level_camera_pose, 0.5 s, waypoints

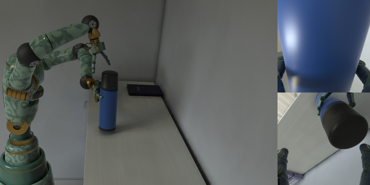R -117 351 1100, 29 95 -3, 53 -13 84, 83, tips 0 -50 96, 0 49 97. L -81 485 1136, 68 0 -73, 73 0 68, 65, tips 0 36 97, 0 -40 97. Camera 1567, 4 38 93, 100 -9 0
R471588525529595497553487584083t500500500i500500500 L480621534568500427573500568065t500500500i500500500

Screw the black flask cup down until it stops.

R465586516535594496552484584083 L495619545575500434566500575050t500466492i500552484
